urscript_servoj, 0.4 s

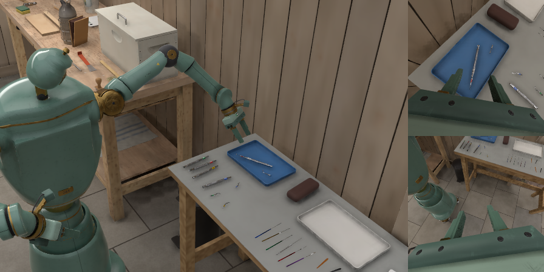R joints 105 19 -71 38 -107 130 -143, 607 -129 329, -22 64 -74, 84 51 18, 50. L joints 31 116 -79 81 -6 23 -69, 278 774 122, 52 26 -81, 45 -89 0, 60. Torso joints 287. Camera 1563 -346 1291, -67 47 -57, 56 83 2
servoj([1.8308, 0.3383, -1.2308, 0.6651, -1.8662, 2.2752, -2.4877]) # right
rq_move(139) # right
servoj([0.5466, 2.0315, -1.3870, 1.4220, -0.0981, 0.3956, -1.2003]) # left
rq_move(117) # left
set_torso([0.287])

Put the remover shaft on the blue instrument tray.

servoj([1.8305, 0.3401, -1.2300, 0.6678, -1.8660, 2.2746, -2.4862]) # right
servoj([0.5488, 2.1108, -1.3867, 1.4724, -0.1051, 0.4339, -1.1988]) # left
